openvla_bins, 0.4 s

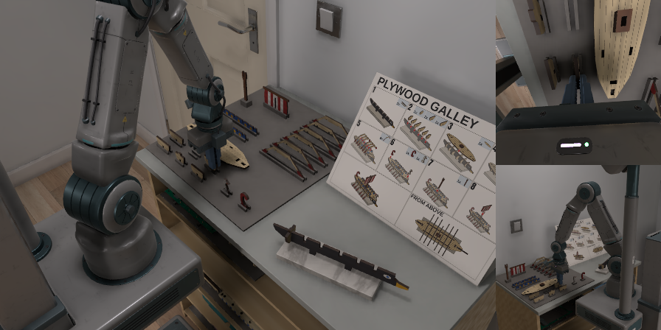R -88 -6 1251, 5 76 65, 76 -45 47, 5. Base. Camera 840, -5 -76 -65

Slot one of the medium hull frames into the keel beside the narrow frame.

136 116 105 129 135 134 0 128 128 128
